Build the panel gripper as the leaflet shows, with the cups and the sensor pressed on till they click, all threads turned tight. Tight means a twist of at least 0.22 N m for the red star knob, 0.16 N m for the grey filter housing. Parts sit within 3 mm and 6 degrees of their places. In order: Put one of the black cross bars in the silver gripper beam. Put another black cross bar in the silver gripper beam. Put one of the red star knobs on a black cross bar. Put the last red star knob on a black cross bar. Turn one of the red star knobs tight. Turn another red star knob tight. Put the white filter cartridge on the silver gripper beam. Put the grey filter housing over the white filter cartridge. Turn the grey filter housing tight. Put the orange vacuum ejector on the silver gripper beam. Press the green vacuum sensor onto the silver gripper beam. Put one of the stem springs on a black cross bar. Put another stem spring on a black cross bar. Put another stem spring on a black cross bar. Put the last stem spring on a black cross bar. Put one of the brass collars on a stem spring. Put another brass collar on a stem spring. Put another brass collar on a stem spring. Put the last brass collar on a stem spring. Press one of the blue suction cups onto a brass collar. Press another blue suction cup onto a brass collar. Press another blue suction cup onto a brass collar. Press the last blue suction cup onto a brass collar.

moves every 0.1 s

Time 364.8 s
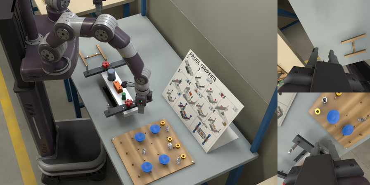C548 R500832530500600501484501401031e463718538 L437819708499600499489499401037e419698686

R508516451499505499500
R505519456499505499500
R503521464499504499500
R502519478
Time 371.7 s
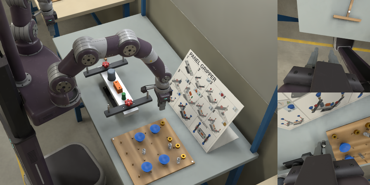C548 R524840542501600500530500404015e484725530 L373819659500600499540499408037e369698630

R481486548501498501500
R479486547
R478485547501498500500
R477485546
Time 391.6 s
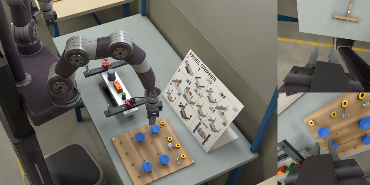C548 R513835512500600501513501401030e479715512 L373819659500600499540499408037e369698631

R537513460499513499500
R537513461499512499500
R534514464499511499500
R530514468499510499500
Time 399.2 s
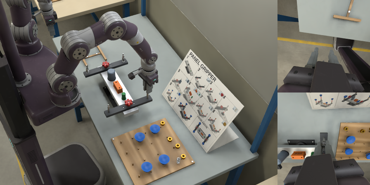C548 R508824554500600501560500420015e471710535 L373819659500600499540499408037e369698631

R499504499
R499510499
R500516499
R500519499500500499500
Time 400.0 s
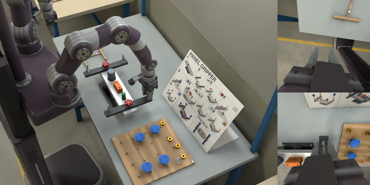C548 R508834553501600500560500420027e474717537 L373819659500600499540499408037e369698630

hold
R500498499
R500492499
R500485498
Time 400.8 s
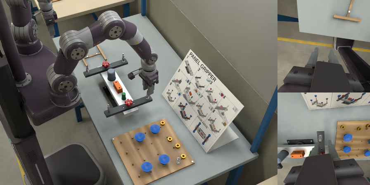C548 R509820548501600501555500417030e469706531 L373819659500600499540499408037e369698631

R507490450500507501500
R508504447499506501500
R509513447499505500500
R511515448499505500500
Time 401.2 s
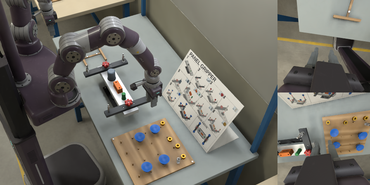C548 R512820527501600501547500412030e472705519 L373819659500600499540499408037e369698631

R514515448499505500500
R517516449499505500500
R520517451499505500500
R523517453499505499500
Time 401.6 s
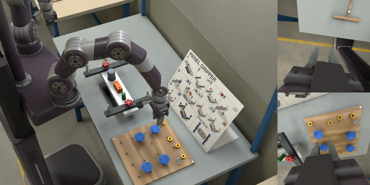C548 R520827505500600501541501409030e479713507 L373819659500600499540499408037e369698631

R526516454499505499500
R527516455499505500500
R529516456499505499500
R529517458499504499500
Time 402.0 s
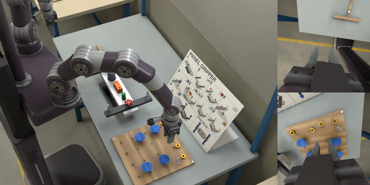C548 R532834486500600501534500406030e486725495 L373819659500600499540499408037e369698631

R527521462499504499500
R523523468499504499500
R514521480
R506516491
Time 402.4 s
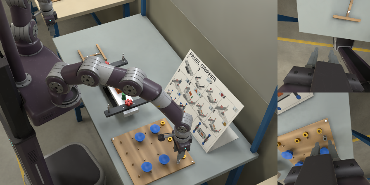C548 R542843473500600500529500404030e491740488 L373819658500600499540499408037e369698631

R501508496
hold
R498499500500501499500
hold
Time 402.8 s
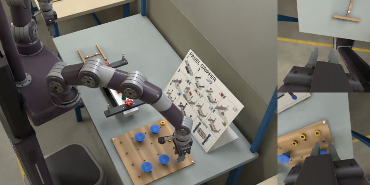C548 R542846472501600500529500404030e491742487 L373819658500600499540499408037e369698631

hold
hold
R499503500
R499508500
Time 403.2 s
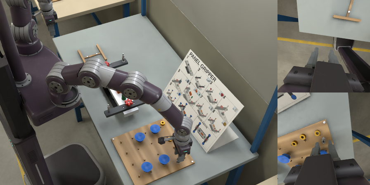C548 R542847473501600500528500404030e491743487 L373819658500600499540499408037e369698631

R499514500
R499516500
R499514500
R499510500500500500500
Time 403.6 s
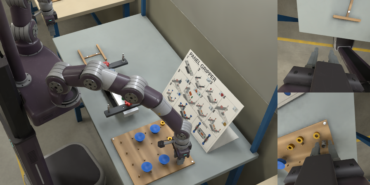C548 R542854473501600500528500404030e492748487 L373819658500600499540499408037e369698631

R499504500
hold
hold
R499499500500500500470
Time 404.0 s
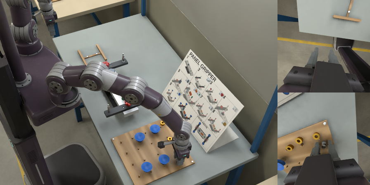C548 R542854473501600500528500404030e492750487 L373819658500600499540499408037e369698631

hold
hold
hold
R499498499
R499493499
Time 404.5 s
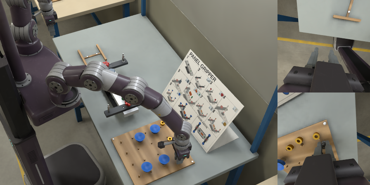C548 R542854473500600500528500404015e492750487 L373819658500600499540499408037e369698631

R498487501
R491481505500502500500
R483476511500503500500
R473477519500505500500
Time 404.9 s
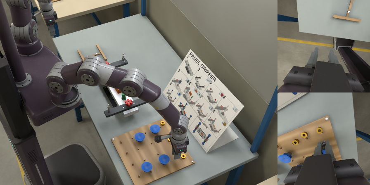C548 R538846476502600500525499403015e491740489 L373819658500600499540500408037e369698631

R464479525501507501500
R459482528501507501500
R458483529501506501500
R459483529501506501500
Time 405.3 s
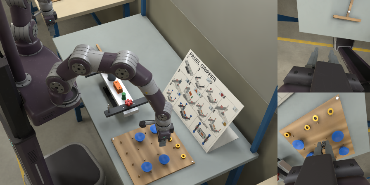C548 R521838488502600500515500401015e484724495 L373819659500600499540499408037e369698631

R459484528500507501500
R459484528500507501500
R459484529501507501500
R458484529501507501500
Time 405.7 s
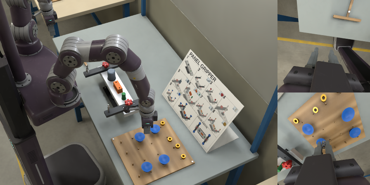C548 R504831500502600500504500400015e475711502 L373819659500600499540499408037e369698631

R458484528501506501500
R459484528501506501500
R460484528501507501500
R460484528501507501500
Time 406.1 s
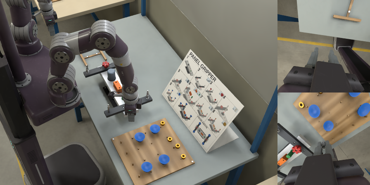C548 R489825511502600500496500400015e464702510 L373819659500600499540499408037e369698631

R459485528501506502500
R459485528500506501500e469483517
R460485528500507501500e467484515
R462487526501507501500e470488513
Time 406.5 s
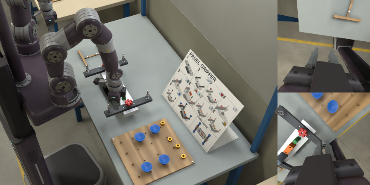C548 R469818525502600499484499401015e450694518 L373819659500600499540499408037e369698630

R466491523502506501500e482489513 Le500500500
R476497516501504501500
R487502509
R494503504501501501500
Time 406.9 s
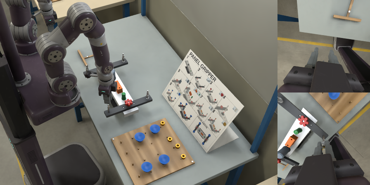C548 R461817531501600500480500402015e445691523 L373819659500600499540499408037e369698630

hold
hold
R500500499
hold
hold
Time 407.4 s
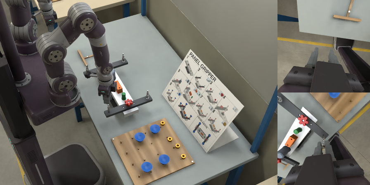C548 R460817531501600500479500402015e445692523 L373819659500600499540499408037e369698630

R501500499
hold
hold
hold
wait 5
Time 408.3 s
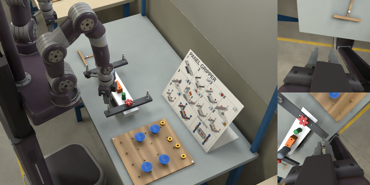C548 R461817531501600500479500402015e446692523 L373819659500600499540499408037e369698630

R500501499
R500502500
R500504500
R500505499
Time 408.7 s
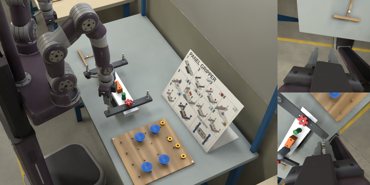C548 R461818531501600500479500402015e447693524 L373819659500600499540499408037e369698630

R500504499
R500504499
R500505499
R500505499
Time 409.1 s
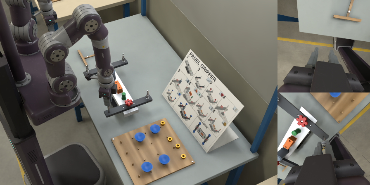C548 R461821531501600500479500402015e449695525 L373819659500600499540499408037e369698630

R500504500e500505500
R500504500e499505500
R499504499e499505500 Le500499501
R499504499
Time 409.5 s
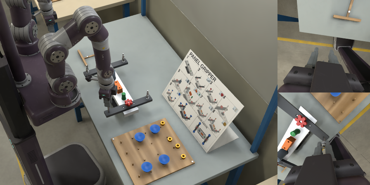C548 R461823531501600500479500402015e449697525 L373819659500600499540499408037e369698630

R500503499
hold
R500500499
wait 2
R500504499
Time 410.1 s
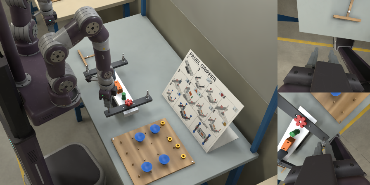C548 R461824531501600500479500402015e450697525 L373819659500600499540499408037e369698630

R500510499
R500516499e516514508
R500519499e520517510
R500517500e518516509
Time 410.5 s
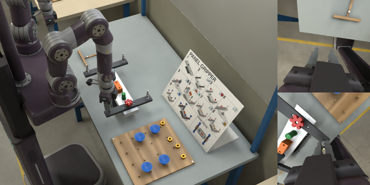C548 R461830531500600500479500402015e456703528 L373819659500600499540499408037e369698631

R500512500500500500512e513512507
R500506499e507506503
Re503502500
hold
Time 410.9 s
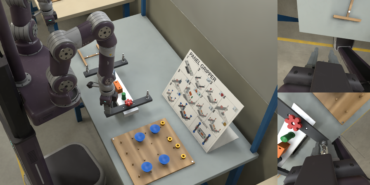C548 R461834531500600500479500402027e460706530 L373819659500600499540499408037e369698631

R499499499
R499494499
R502487499
R513482495e498484489 Le500500499
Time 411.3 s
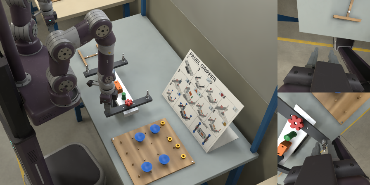C548 R462830531500600500479500402027e458704529 L373819659500600499540499408037e369698631

R525482491500500500509
R537489487
R546497484
R550502482
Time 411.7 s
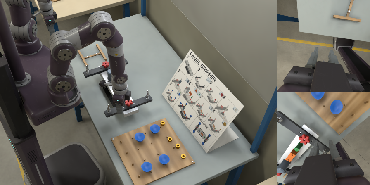C548 R479827525500600500479500402036e462700522 L373819659500600499540499408037e369698631

R549504482
R548505480
R547505478500500499500
R546505476
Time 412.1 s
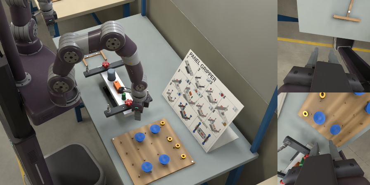C548 R499829517500600501479501402036e472706515 L373819659500600499540499408037e369698631

R546504475
R545504473
R543505472
R542505470
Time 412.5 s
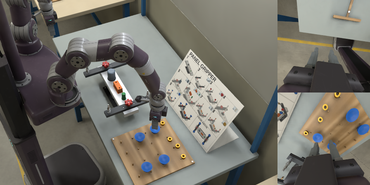C548 R519831505500600501479501402036e480713507 L373819659500600499540499408037e369698631

R541505468
R540505467
R539505466
R538508465
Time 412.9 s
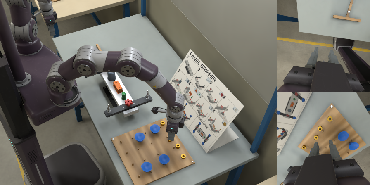C548 R536834491500600501479501402036e488724499 L373819659500600499540499408037e369698631

R535513466
R529520471
R522524478
R513522487
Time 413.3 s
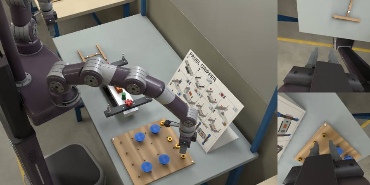C548 R548842480499600501479501402036e493741492 L373819658500600499540499408037e369698631

R505516495
R501508499
hold
hold
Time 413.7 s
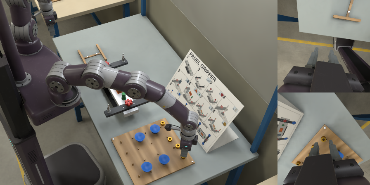C548 R549846479500600501479501402036e494746491 L373819658500600499540499408037e369698631

hold
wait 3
R498498501
hold
hold
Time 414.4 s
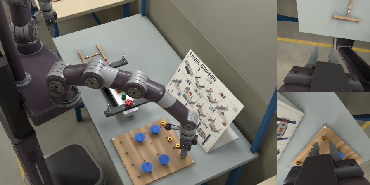C548 R548846479501600501479501402036e494746492 L373819658500600499540499408037e369698631

hold
R499499499500498500500
R499500499500495500500
R499502500500491500500
R499503500500487500500
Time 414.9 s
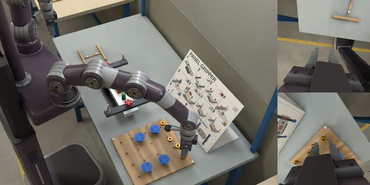C548 R548846479500600501485501401036e494746491 L373819658500600499540499408037e369698631

R499504500500484499500
R499505500500483499500
R499505500500482500500
R499504500500482500500
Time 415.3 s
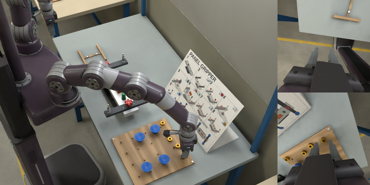C548 R548849479501600501512501401036e494748491 L373819658500600499540499408037e369698631

R499504500500482500500
R499505500500482500500
R499505500500482500500
R499505500500483499500
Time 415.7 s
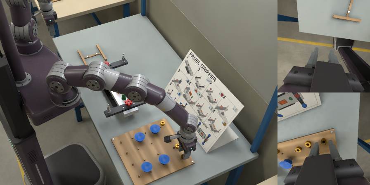C548 R548851479500600501539501408036e495751491 L373819658500600499540499408037e369698631

R498507500500485499500
R498509500500488500500
R499510500
R499511500499498499500
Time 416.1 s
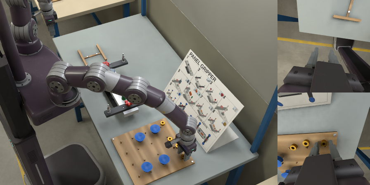C548 R548855479500600501554501416036e495755491 L373819658500600499540499408037e369698631

R499507500
R499502500500500500500
hold
R499498500500501500464
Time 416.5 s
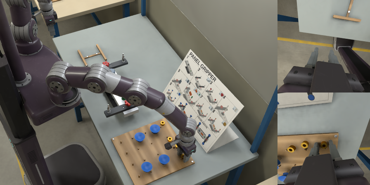C548 R548858479500600500555500416036e495757491 L373819658500600499540499408037e369698631

hold
hold
hold
R499498500
R499493500
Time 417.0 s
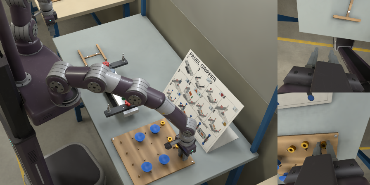C548 R548857479500600500554500416020e495756492 L373819658500600499540499408037e369698631

R498487501
R491480505500503500500
R482476510500506500500
R470476516500508500500
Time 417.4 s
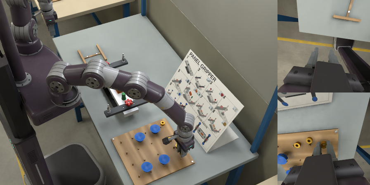C548 R545850481501600500550499414020e494745493 L373819658500600499540500408037e369698631

R461479522501510501500
R457482525501510501500
R455483525500510501500
R455483525500511501500
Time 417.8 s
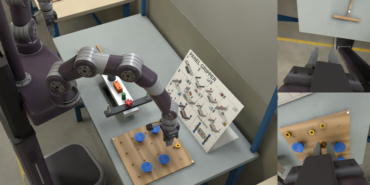C548 R528842491502600500537499407020e487727498 L373819658500600499540500408037e369698631

R456484525501511501500
R456484525501510501500
R455484525501511501500
R455484525501511501500
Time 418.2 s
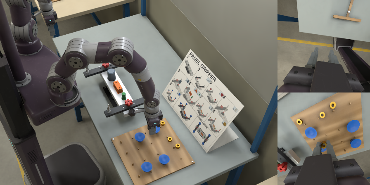C548 R509835502502600500521499402020e479714505 L373819659500600499540499408037e369698631

R456484525500510501500
R456484525500510501500
R456484525501511501500
R456484525501511501500
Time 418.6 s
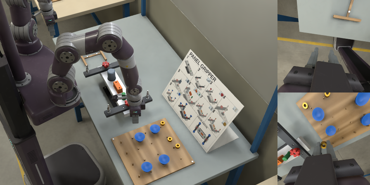C548 R490828513502600499505499400020e468704512 L373819659500600499540499408037e369698631

R456484524501510501500
R456485524501510501500
R457485524501511502500
R459487523500510502500
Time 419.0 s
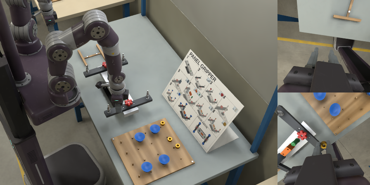C548 R472821524502600500489500401020e456696520 L373819659500600499540499408037e369698631

R464491520500509501500
R474498514501506501500
R484503508501504501500
R494503503
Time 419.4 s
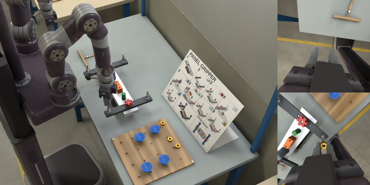C548 R461820530501600500480500402020e449694524 L373819659500600499540499408037e369698631

hold
hold
hold
hold
hold
